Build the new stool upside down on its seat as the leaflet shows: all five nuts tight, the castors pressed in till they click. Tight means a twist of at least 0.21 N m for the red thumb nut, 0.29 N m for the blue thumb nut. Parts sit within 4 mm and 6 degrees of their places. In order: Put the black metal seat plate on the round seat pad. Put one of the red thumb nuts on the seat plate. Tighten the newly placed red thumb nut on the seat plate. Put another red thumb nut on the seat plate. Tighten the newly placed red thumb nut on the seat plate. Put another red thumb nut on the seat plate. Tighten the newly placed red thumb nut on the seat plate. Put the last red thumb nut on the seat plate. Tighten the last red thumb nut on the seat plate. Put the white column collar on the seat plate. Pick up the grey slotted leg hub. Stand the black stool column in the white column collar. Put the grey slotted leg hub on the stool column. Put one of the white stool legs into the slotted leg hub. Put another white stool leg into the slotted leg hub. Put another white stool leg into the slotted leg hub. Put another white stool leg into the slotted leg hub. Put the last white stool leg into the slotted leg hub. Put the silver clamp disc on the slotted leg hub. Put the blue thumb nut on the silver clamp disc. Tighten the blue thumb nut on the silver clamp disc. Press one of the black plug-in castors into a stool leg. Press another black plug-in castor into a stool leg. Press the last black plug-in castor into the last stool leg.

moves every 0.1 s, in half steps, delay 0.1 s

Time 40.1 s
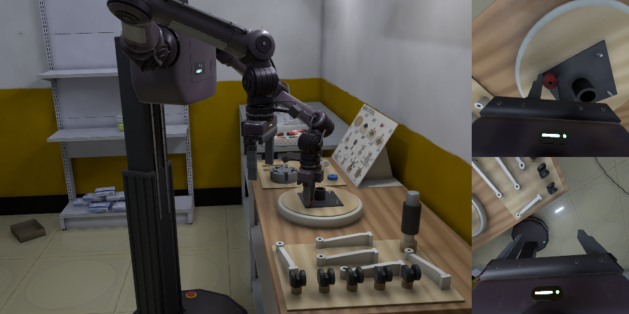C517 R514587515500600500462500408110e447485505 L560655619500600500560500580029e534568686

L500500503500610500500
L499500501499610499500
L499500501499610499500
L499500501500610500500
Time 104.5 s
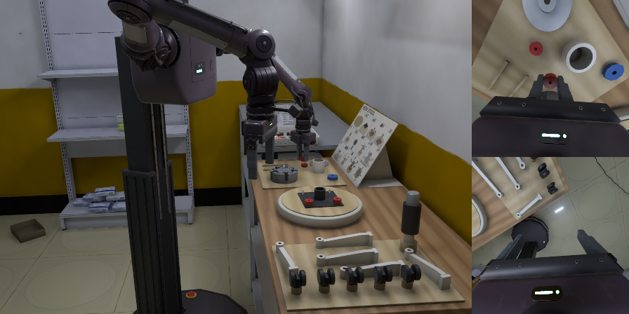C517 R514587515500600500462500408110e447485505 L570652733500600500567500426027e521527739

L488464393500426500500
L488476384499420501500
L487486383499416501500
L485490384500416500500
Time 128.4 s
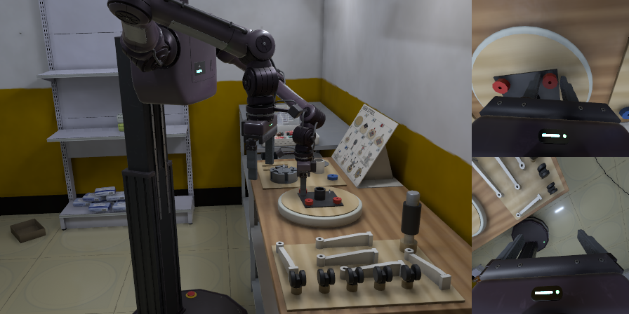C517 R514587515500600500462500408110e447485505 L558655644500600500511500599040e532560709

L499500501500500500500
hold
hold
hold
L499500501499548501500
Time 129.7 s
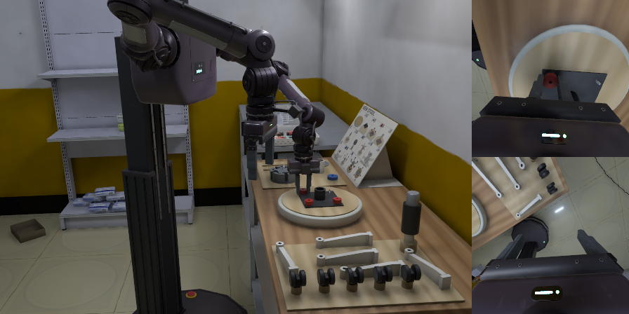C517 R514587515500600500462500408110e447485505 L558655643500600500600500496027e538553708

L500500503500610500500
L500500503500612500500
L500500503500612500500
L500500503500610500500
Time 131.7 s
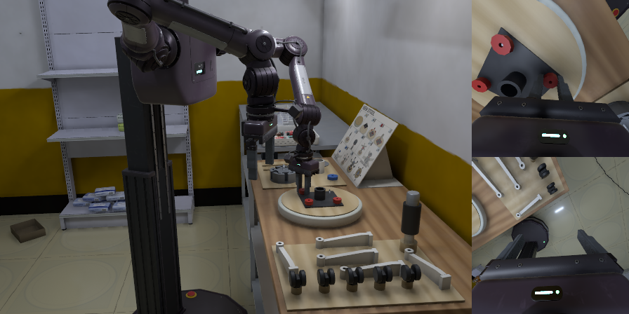C517 R514587515500600500462500408110e447485505 L558655644500600500437500578027e552530694

hold
hold
hold
hold
L499500501499452501500
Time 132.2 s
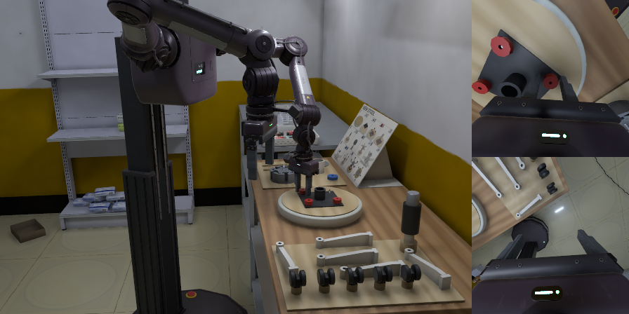C517 R514587515500600500462500408110e447485505 L558656643500600500437500578040e552530694

L499500501499404501500
L500498503500388500500
L500498503500388500500
L499500501500388500500e490520513
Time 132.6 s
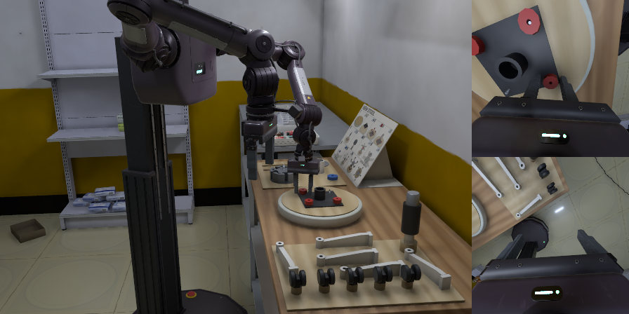C517 R514587515500600500462500408110e447485505 L558656644500600500402500521040e550534698

L499500501501390499500
L500498500501390499500
L499498501500388500500
L499500501500388500500
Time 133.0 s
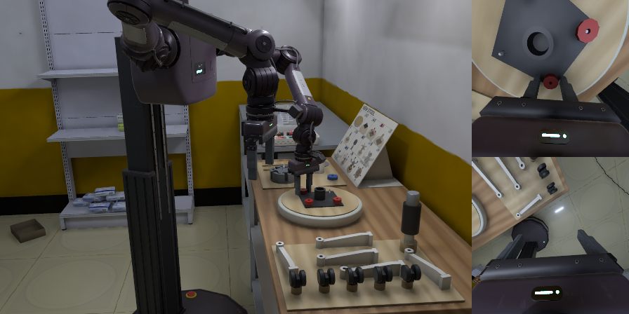C517 R514587515500600500462500408110e447485505 L558656643500600500420500440040e548539701

L499500501500388500500
L497498500500388500500
L499498501500390500500e490518504
L499500501500390500500
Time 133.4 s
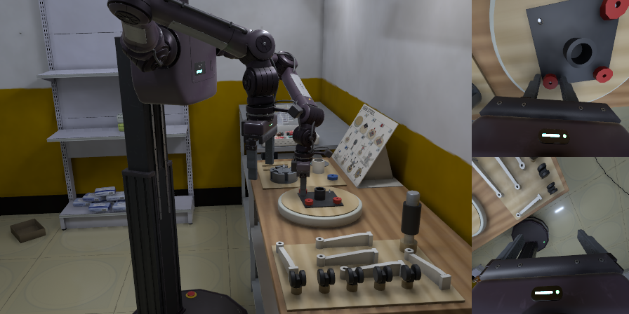C517 R514587515500600500462500408110e447485505 L558656644499600500493500400040e544545704

L499500501501388499500
L497500503501388499500
L499498501500388500500
L499498501500388500500e490516501
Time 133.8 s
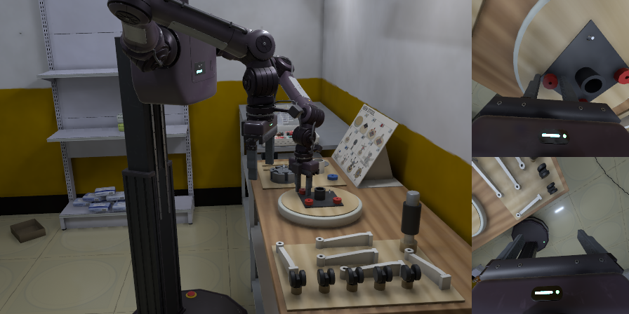C517 R514587515500600500462500408110e447485505 L558656644500600500571500430040e541549706

L499500501500388500500
L497500500500388500500
L499500501500390500500
L499498499500390500500
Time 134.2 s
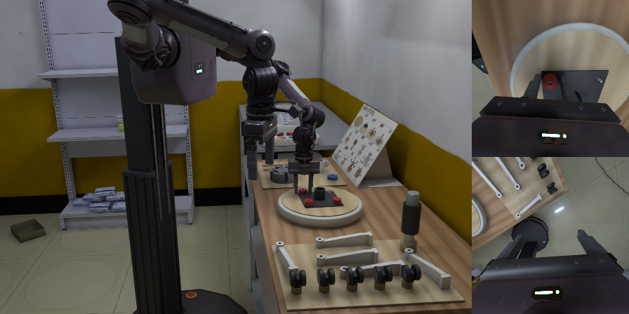C517 R514587515500600500462500408110e447485505 L558656644500600500600500508040e538553708

L499498501500396500460e490514499
L499498501500436500500
L499500501500478500500
hold
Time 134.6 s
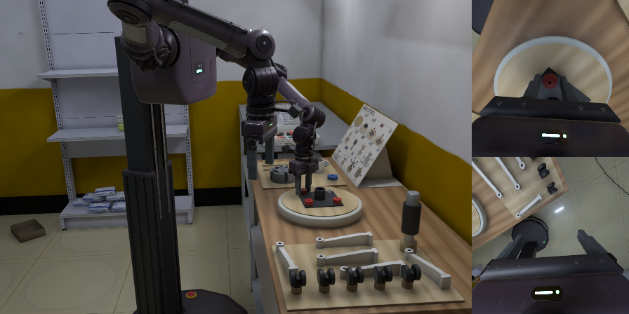C517 R514587515500600500462500408110e447485505 L558656644499600500578500563040e536556708

hold
hold
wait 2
L499498501499550499500
L500496500500598497500
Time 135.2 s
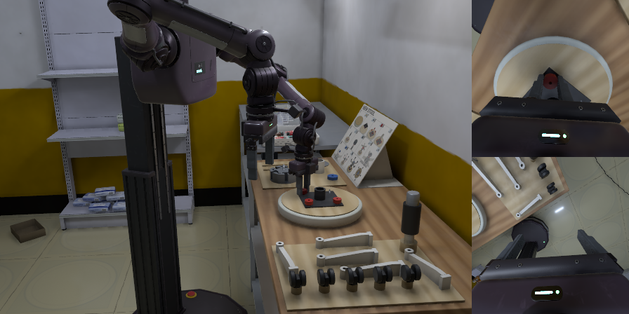C517 R514587515500600500462500408110e447485505 L558656644499600500577501563027e536556708

L500496500500614497500
L500496500499616499500
L500496500499616499500
L500496500499614499500e518476493
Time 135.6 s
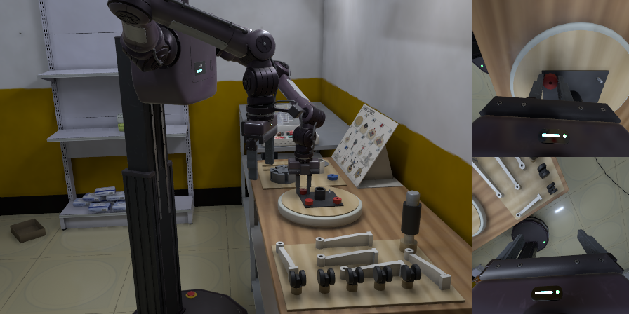C517 R514587515500600500462500408110e447485505 L558656644499600500599501487027e538553707

L500496500499614499500
L499496501497616500500
L499496501497616500500
L499496501497616500500
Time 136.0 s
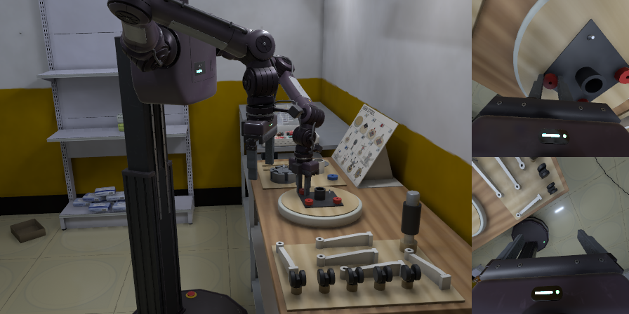C517 R514587515500600500462500408110e447485505 L558656644500600501553501416027e542548705

L499496501497616500500e517476489
L499496501499616501500
L499496501499614501500
L499496501499614501500
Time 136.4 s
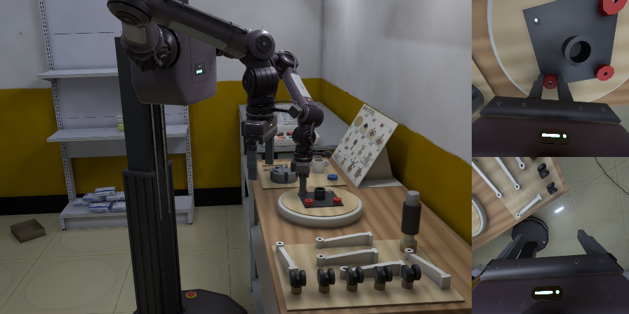C517 R514587515500600500462500408110e447485505 L558656644500600501468501405027e545543703

L499496501499616501500
L499496501499614501500e515474482
L499496501500600503500
L499496501500584503500
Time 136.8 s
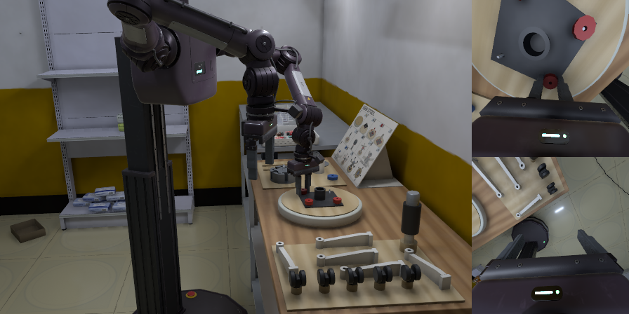C517 R514587515500600500462500408110e447485505 L558656644501600500407501463027e548539701

L499496501500572503500
L499496501501564501500
L499496501501556501500
L499496501501546501500
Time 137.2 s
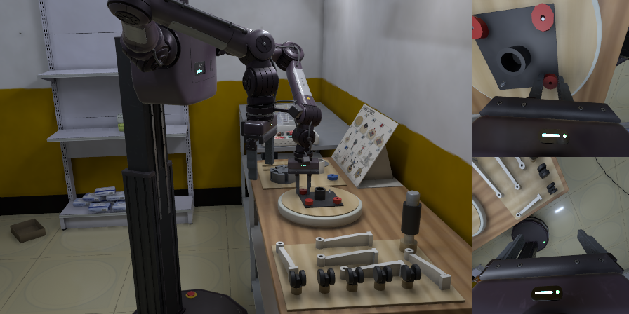C517 R514587515500600500462500408110e447485505 L558656644501600500401501517027e550535698

L499496501501532501500
L499496501501520501500
L499496501500516500500
L499496501500514500500
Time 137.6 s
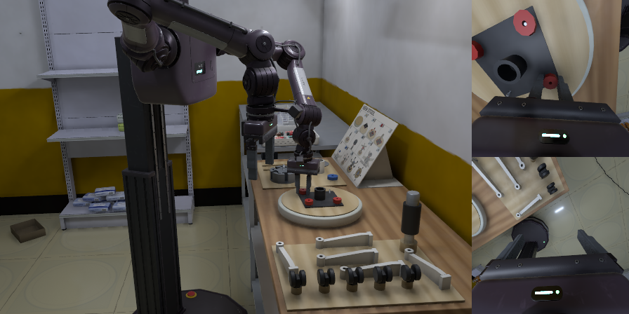C517 R514587515500600500462500408110e447485505 L558656644500600500407500538027e550534697

L499496501500514500500
L499496501500514500500
hold
hold
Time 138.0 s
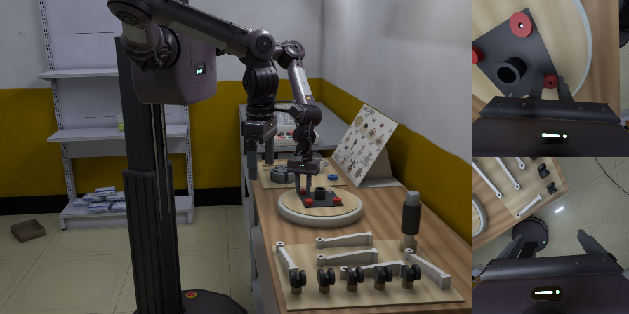C517 R514587515500600500462500408110e447485505 L558656644500600500410500543027e551534697

hold
hold
L499496501500506500517
hold
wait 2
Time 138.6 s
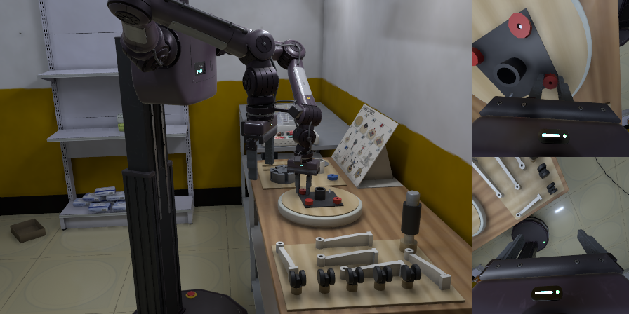C517 R514587515500600500462500408110e447485505 L558656644500600500410500544027e551534697

hold
hold
hold
hold
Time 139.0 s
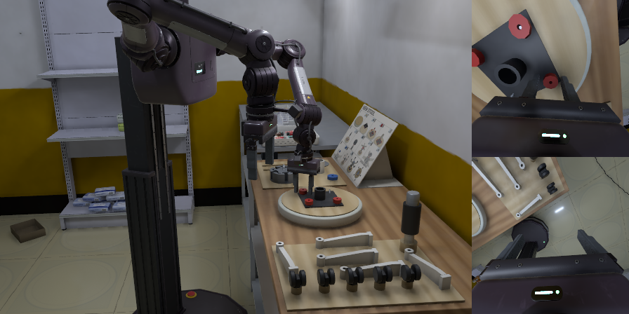C517 R514587515500600500462500408110e447485505 L558655644500600500411500546044e551533697

hold
hold
L499472501
L499446510500496500503
L496434544500480500500
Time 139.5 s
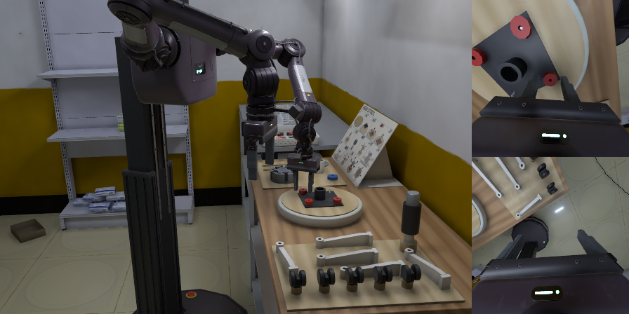C517 R514587515500600500462500408110e447485505 L558651644500600500411500546044e551532698

L490438581500462500500
L492454608500452500500e455464599
L495470622500446500500
L499486626501442501500
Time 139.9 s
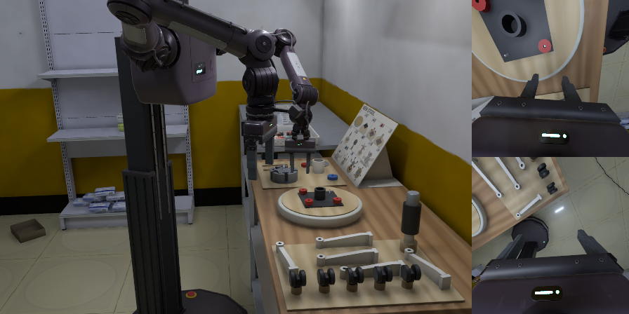C517 R514587515500600500462500408110e447485505 L557640662500600500402500518047e544524716

L502498626501440501500
L507506626500440500500
L512510624500440500500
L516516623500442500500
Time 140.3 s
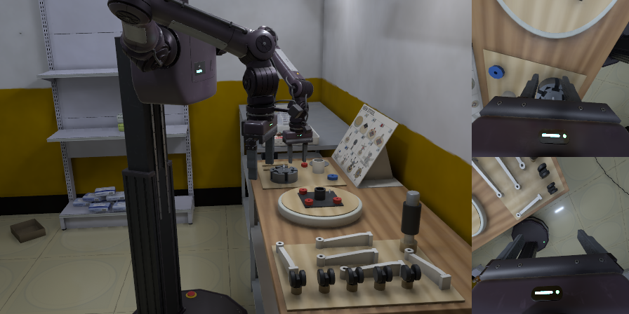C517 R514587515500600500462500408110e447485505 L559640690500600500404500472047e528521735

L520522622500442500500
L526526619501442499500
L529528616501444499500
L531532613500444500500
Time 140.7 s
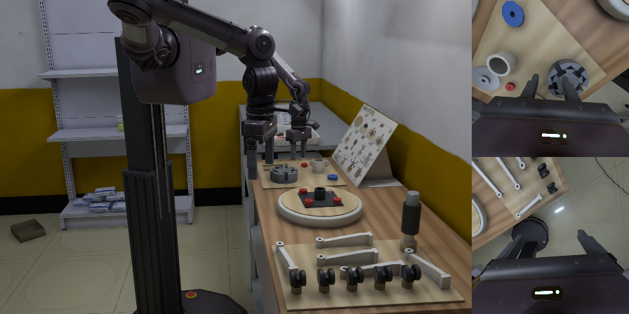C517 R514587515500600500462500408110e447485505 L564645717500600500426500433047e518521741

L533536612500446500500
L534536605501450499500
L534532593501454499500
L529526571501464499500
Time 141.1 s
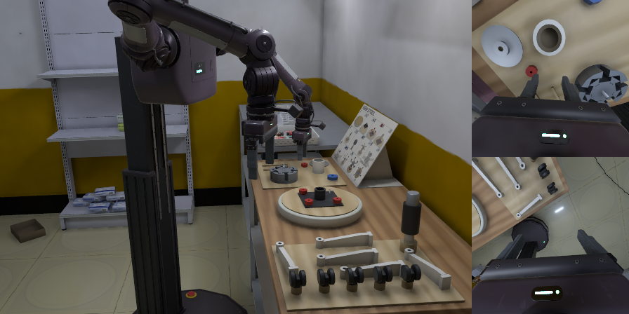C517 R514587515500600500462500408110e447485505 L571653741499600500458499409047e522524738

L519518547501476499500
L509506523501488499500
hold
hold
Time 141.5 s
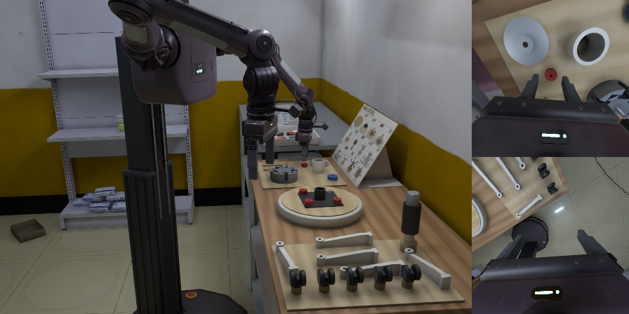C517 R514587515500600500462500408110e447485505 L575657750500600500473500404047e527530734

L497498500500500500500
hold
hold
hold
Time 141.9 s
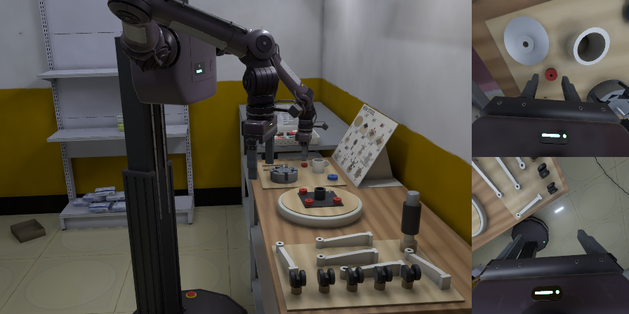C517 R514587515500600500462500408110e447485505 L575657750500600500473499404047e527530734

hold
L497496497
L496496496
hold
hold
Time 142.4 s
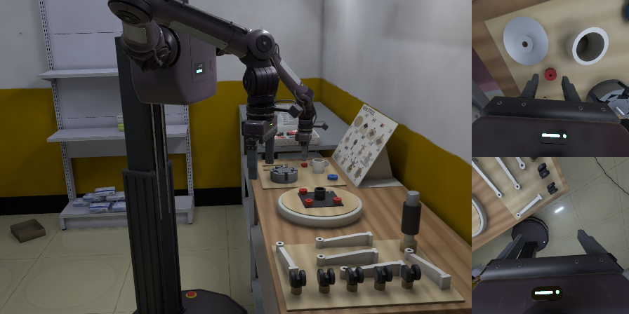C517 R514587515500600500462500408110e447485505 L575657750500600500473500404047e527530734

hold
L497504500500518500500
L496512499500536500500
L496524499501540499500
L499532499501534499500
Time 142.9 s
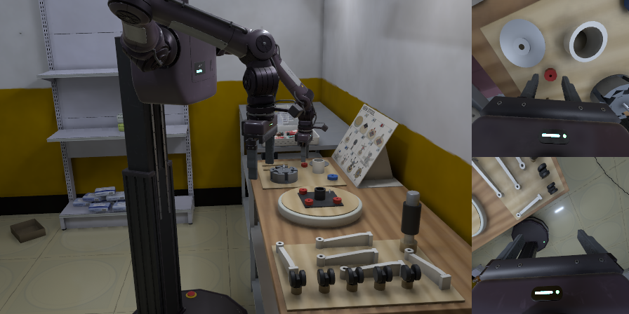C517 R514587515500600500462500408110e447485505 L575659750499600500460499408047e528531733

L497530500500520500500
L497522500499506499460
L497510500501500499460
L497502497500500500460
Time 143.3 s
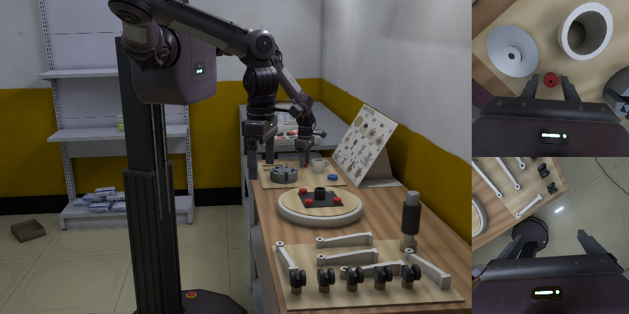C517 R514587515500600500462500408110e447485505 L575665750500600500446500416047e530536730

hold
L497496500500498500467
hold
hold
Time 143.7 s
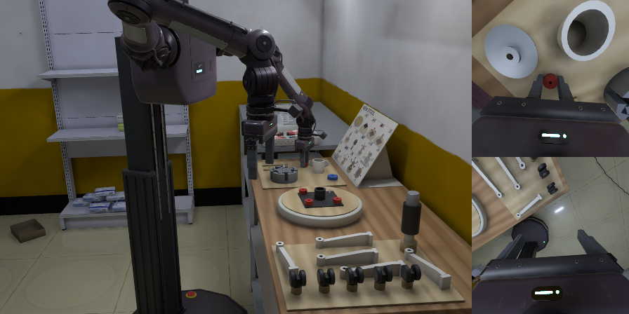C517 R514587515500600500462500408110e447485505 L575666750500600500446500416029e530536729

hold
L499472499
L499446499
L497430492500492500500
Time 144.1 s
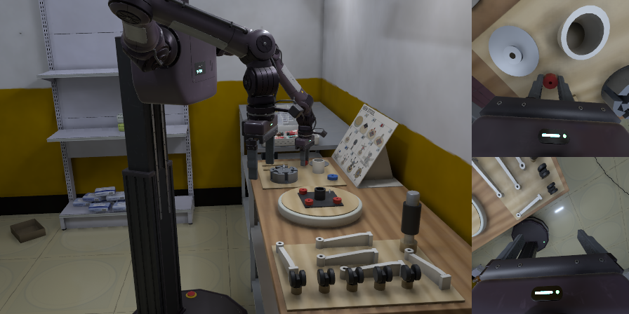C517 R514587515500600500462500408110e447485505 L575662750500600500447500416029e529534731

L499426479500480500500
L504426448500450500500
L507434419500418500500
L510450402500402500500
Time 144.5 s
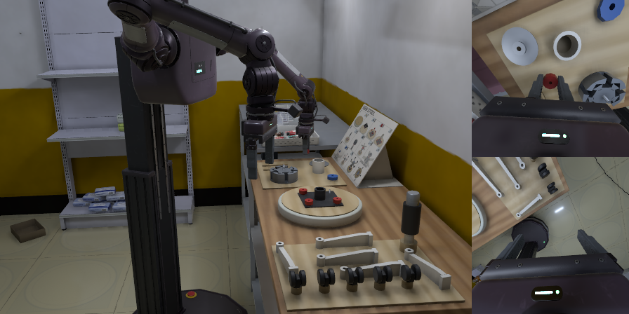C517 R514587515500600500462500408110e447485505 L576646742501600500472500404029e522524738

L511466398500398500500
L510478397499396501500
L508486398499396501500
L508492401500396500500
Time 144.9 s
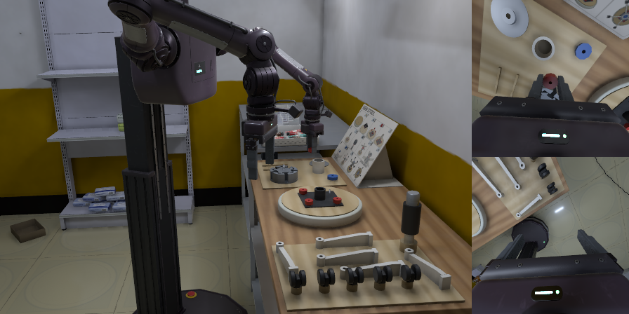C517 R514587515500600500462500408110e447485505 L578640720500600500548500412029e522523739

L508498401500396500500
L508502398500396500500e545516460
L508502398500396500500e549516453
L510504400500396500500
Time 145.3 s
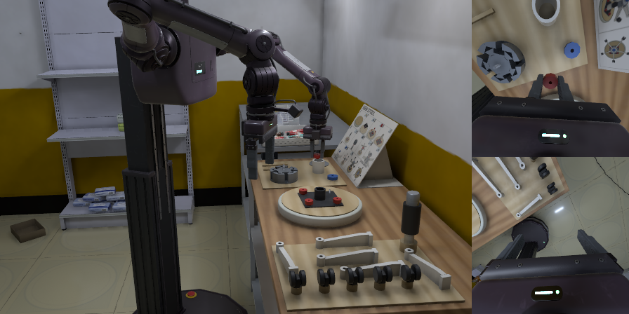C517 R514587515500600500462500408110e447485505 L581640697500600500596500473029e530526732

L508508398500396500500
L510510400500396500500
L508512401500394500500
L508514401500394500500
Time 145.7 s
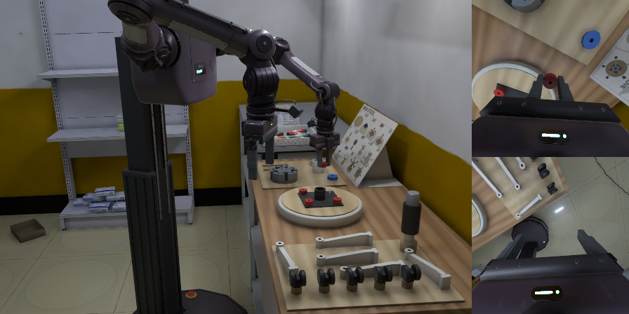C517 R514587515500600500462500408110e447485505 L584642675500600501587500550029e539532721

L510516400499396499500
L510516405499402499500e525536426
L507514417500410500500e521532428
L505510435500430500500e514526441
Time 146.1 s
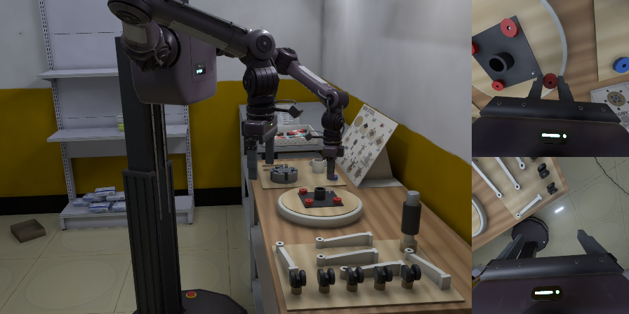C517 R514587515500600500462500408110e447485505 L586646653500600500528500596029e545540707

L501508456499452499500
L501502479499476499500
hold
hold
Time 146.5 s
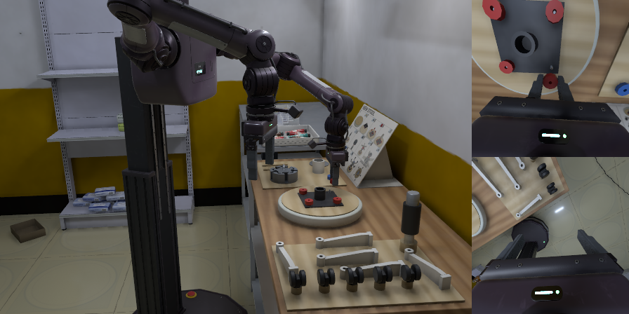C517 R514587515500600500462500408110e447485505 L587647645500600500498500600029e547545698

hold
hold
L499498501501498499500
L492502500
L480510500
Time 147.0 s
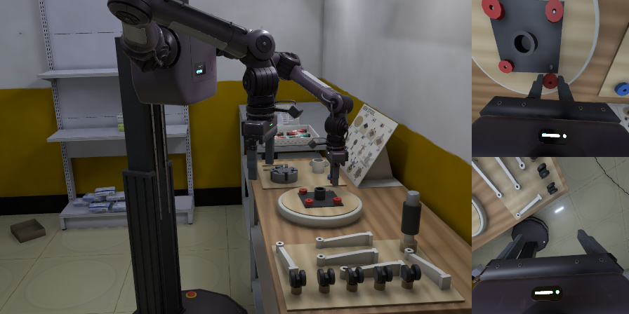C517 R514587515500600500462500408110e447485505 L587647645500600500497500600029e547545698

L476516501
L483518503
L492514503
hold
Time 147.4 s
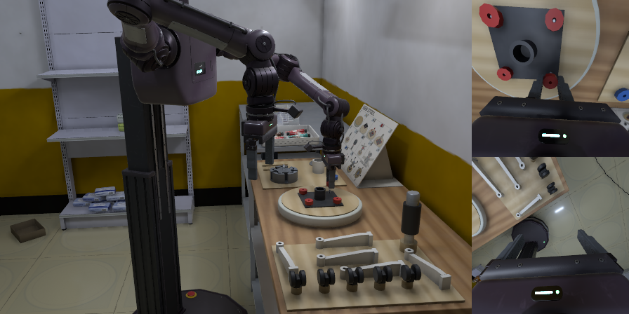C517 R514587515500600500462500408110e447485505 L583650645500600500497500600029e546546699

hold
hold
hold
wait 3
L500502503
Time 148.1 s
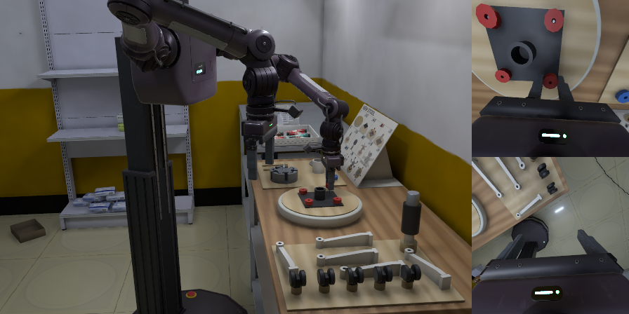C517 R514587515500600500462500408110e447485505 L583651645500600500497500600029e545547699

L500506503500502500500
L496508501
L496508501
L499508501
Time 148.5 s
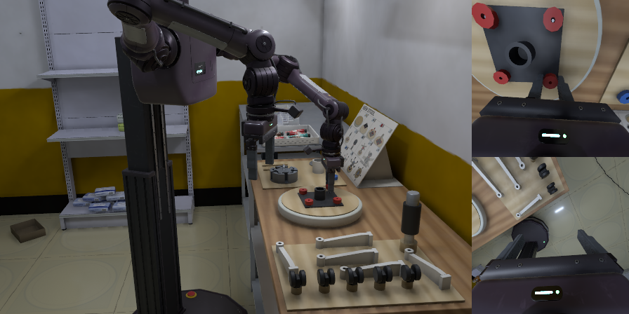C517 R514587515500600500462500408110e447485505 L583653645500600500498500600029e545547699

L499510501
L499508501
hold
hold
L497500503500546500500
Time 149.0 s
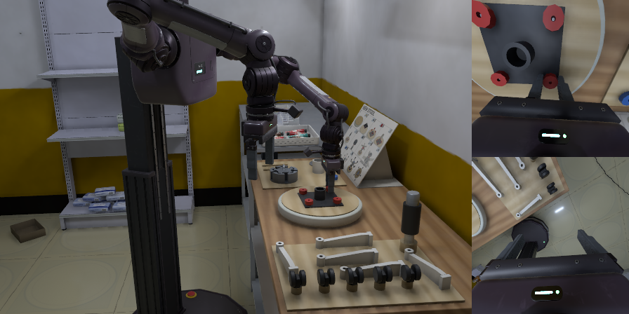C517 R514587515500600500462500408110e447485505 L583655645500600500498500600029e545548698

L497500503500592500500
L497500503500608500500e514476486
L497500503500608500500
L499500504500608500500
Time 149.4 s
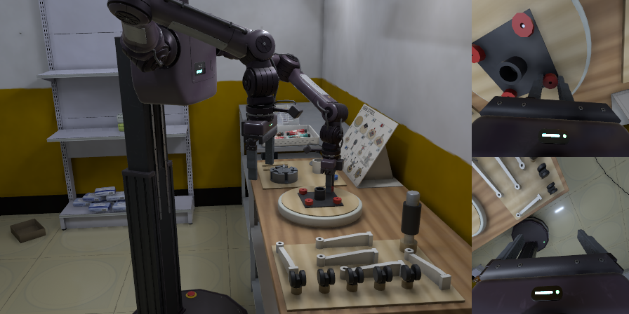C517 R514587515500600500462500408110e447485505 L583655645500600500551500586029e547545697

L499500504500610500500
L500500503500610500500e514478480
L500500503500608500500
L500500503500608500500
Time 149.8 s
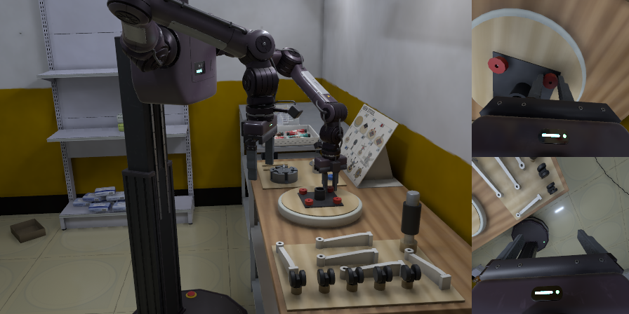C517 R514587515500600500462500408110e447485505 L583655645500600500598500520029e549540695

L500500503500608500500
L500500503500608500500e513476476
L500502503500610500500
L500500503500610500500
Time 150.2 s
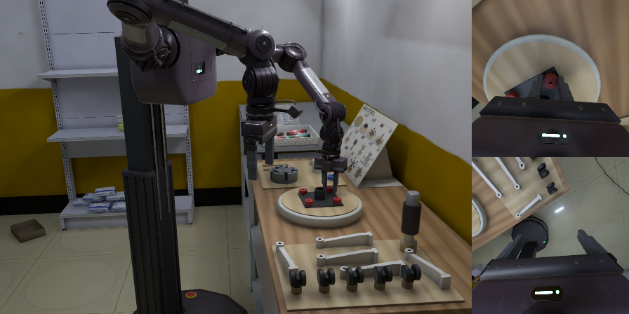C517 R514587515500600500462500408110e447485505 L583655645500600500581500441029e552535692

L500500503500608500500e504494484
L501502501500608500500e501500487
L501502501501608499500e501504487
L501502501501608499500e500506492
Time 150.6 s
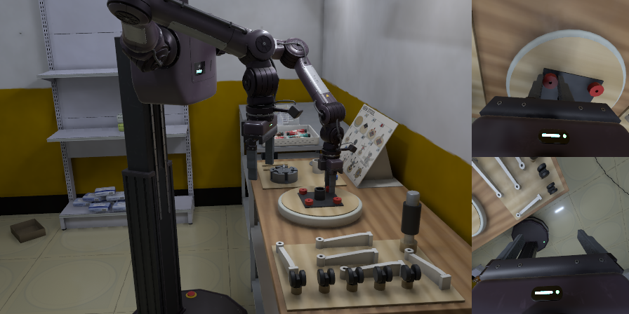C517 R514587515500600500462500408110e447485505 L583655645499600500511500401029e553532689

L501502501500608500500e500504492
L501502501500608500500e500504492
L500502500501608499500e500506492
L500502500499610499500e499506499
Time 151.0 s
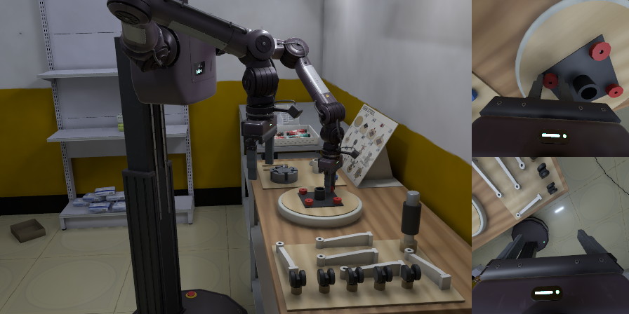C517 R514587515500600500462500408110e447485505 L583655645499600500434500425029e553532689

L500502500499610499500e500504494
L499502501500608500500e500502492
L499502501500608500500e501502490
L499502501499608499500
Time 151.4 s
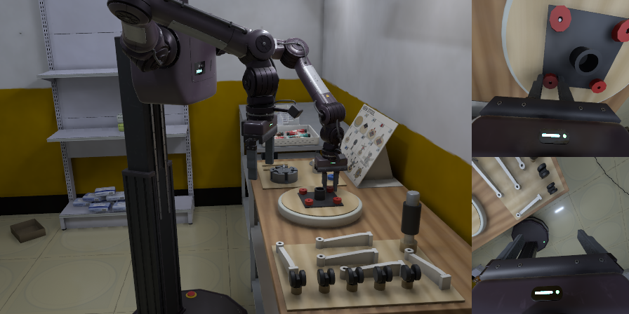C517 R514587515500600500462500408110e447485505 L583655645499600500400500499029e553532688

L499502501500602500512
L499502501500564500500
hold
hold
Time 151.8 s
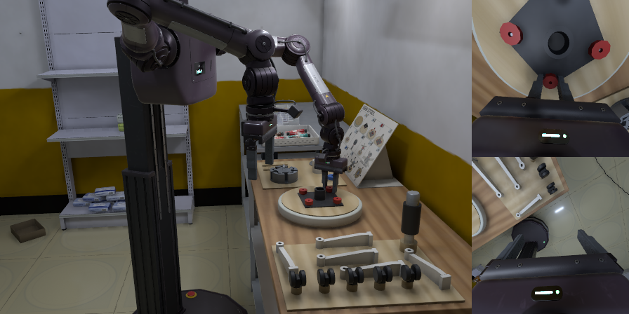C517 R514587515500600500462500408110e447485505 L583655645500600500422500562029e554529686

hold
hold
hold
hold
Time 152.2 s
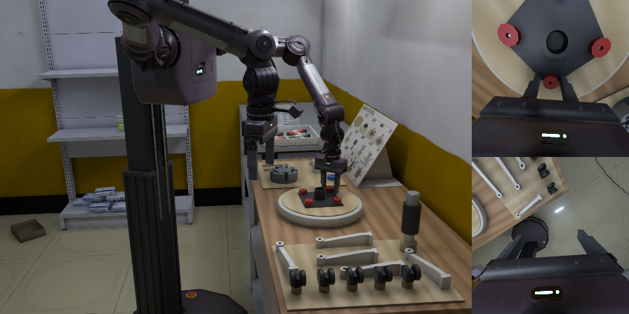C517 R514587515500600500462500408110e447485505 L583655645500600500422499563041e554529686

L497496500499454499500
L499494499499406499500
L499496501500390500500
L500498503500390500500
